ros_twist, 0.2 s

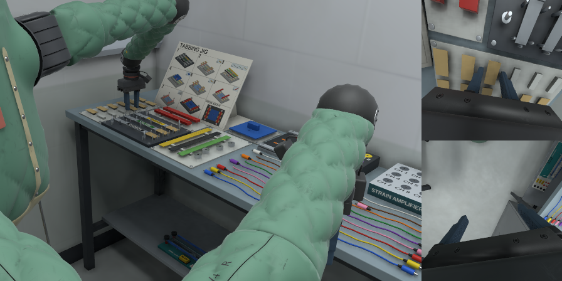R 721 -6 1072, 0 0 -100, 0 100 0, 110. L -10 1105 844, 0 0 -100, -54 -84 0, 36. Base. Camera 636 -672 1500, -15 91 -39, 98 19 5

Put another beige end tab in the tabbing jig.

right_twist: {linear: {x: 0.000, y: 0.000, z: 0.000}, angular: {x: 0.00, y: 0.00, z: 0.00}}
right_gripper: {position: 0.110}
left_twist: {linear: {x: 0.000, y: 0.000, z: 0.000}, angular: {x: 0.00, y: 0.00, z: 0.00}}
left_gripper: {position: 0.019}
cmd_vel: {linear: {x: 0.000, y: 0.000}, angular: {z: 0.00}}
